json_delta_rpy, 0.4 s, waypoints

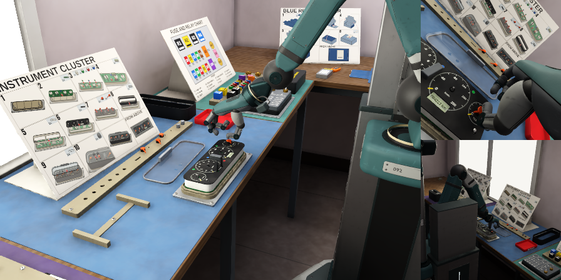R 110 -470 60, 1 -14 -99, 7 -99 14, 10, tips 18 29 106, 18 66 107, 6 43 74. Base. Camera 1002 -103 514, -82 -37 -43, -41 91 -1

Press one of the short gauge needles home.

{"arm": {"position": {"x": -0.3, "y": 0.4, "z": -8.1}, "rotation": {"roll": 0.4, "pitch": 0.3, "yaw": 0.1}, "grip": 0.10, "thumb": {"thumb_x": -0.4, "thumb_y": 0.0, "thumb_z": -0.4}, "index": {"index_x": 0.0, "index_y": 0.0, "index_z": -0.1}, "middle": {"middle_x": -0.5, "middle_y": 0.1, "middle_z": -0.8}}, "base": {"forward": 0.2, "left": 0.0, "turn_left": 0.0}}
